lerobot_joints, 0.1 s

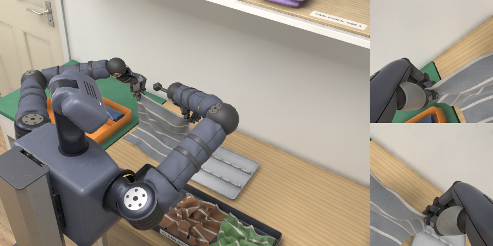R joints 114 9 -117 87 75 -58 82, 614 26 182, 3 0 -100, 100 7 3, 0, tips 15 45 123, 22 52 126, 2 47 124, -12 47 121, -28 49 109. L joints 82 57 -75 105 58 -75 53, 599 274 183, 4 0 -100, -100 -7 -4, 0, tips 16 -48 124, 22 -56 127, 4 -48 124, -12 -47 122, -28 -49 109. Torso joints 625. Camera -437 -707 1183, 64 45 -62, 61 -79 5
{"right_j1.pos": 114.1, "right_j2.pos": 9.4, "right_j3.pos": -117.4, "right_j4.pos": 87.0, "right_j5.pos": 75.4, "right_j6.pos": -57.8, "right_j7.pos": 81.6, "right_grip.pos": 0, "right_thumb_x.pos": 14.9, "right_thumb_y.pos": 45.0, "right_thumb_z.pos": 123.3, "right_index_x.pos": 22.3, "right_index_y.pos": 52.5, "right_index_z.pos": 126.3, "right_middle_x.pos": 2.3, "right_middle_y.pos": 47.1, "right_middle_z.pos": 124.3, "right_ring_x.pos": -12.2, "right_ring_y.pos": 47.1, "right_ring_z.pos": 121.3, "right_little_x.pos": -27.6, "right_little_y.pos": 48.7, "right_little_z.pos": 109.3, "left_j1.pos": 82.1, "left_j2.pos": 57.2, "left_j3.pos": -74.7, "left_j4.pos": 105.0, "left_j5.pos": 57.6, "left_j6.pos": -74.8, "left_j7.pos": 52.6, "left_grip.pos": 0, "left_thumb_x.pos": 15.5, "left_thumb_y.pos": -47.7, "left_thumb_z.pos": 123.7, "left_index_x.pos": 22.3, "left_index_y.pos": -55.7, "left_index_z.pos": 127.1, "left_middle_x.pos": 4.2, "left_middle_y.pos": -47.5, "left_middle_z.pos": 124.1, "left_ring_x.pos": -12.2, "left_ring_y.pos": -46.8, "left_ring_z.pos": 121.9, "left_little_x.pos": -28.1, "left_little_y.pos": -48.9, "left_little_z.pos": 109.1, "t1.pos": 624.7}

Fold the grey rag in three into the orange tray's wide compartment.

{"right_j1.pos": 109.9, "right_j2.pos": 9.1, "right_j3.pos": -115.8, "right_j4.pos": 83.6, "right_j5.pos": 72.1, "right_j6.pos": -57.9, "right_j7.pos": 80.2, "right_grip.pos": 0, "right_thumb_x.pos": 19.4, "right_thumb_y.pos": 73.8, "right_thumb_z.pos": 107.6, "right_index_x.pos": 19.3, "right_index_y.pos": 30.8, "right_index_z.pos": 116.1, "right_middle_x.pos": 4.8, "right_middle_y.pos": 40.5, "right_middle_z.pos": 120.4, "right_ring_x.pos": -12.2, "right_ring_y.pos": 47.5, "right_ring_z.pos": 121.4, "right_little_x.pos": -27.5, "right_little_y.pos": 48.7, "right_little_z.pos": 109.3, "left_j1.pos": 80.4, "left_j2.pos": 55.7, "left_j3.pos": -75.4, "left_j4.pos": 101.9, "left_j5.pos": 55.1, "left_j6.pos": -71.5, "left_j7.pos": 52.3, "left_grip.pos": 0, "left_thumb_x.pos": 19.0, "left_thumb_y.pos": -76.4, "left_thumb_z.pos": 108.1, "left_index_x.pos": 19.0, "left_index_y.pos": -31.1, "left_index_z.pos": 116.2, "left_middle_x.pos": 4.8, "left_middle_y.pos": -41.0, "left_middle_z.pos": 120.4, "left_ring_x.pos": -12.2, "left_ring_y.pos": -46.7, "left_ring_z.pos": 121.9, "left_little_x.pos": -28.0, "left_little_y.pos": -48.9, "left_little_z.pos": 109.1, "t1.pos": 625.1}
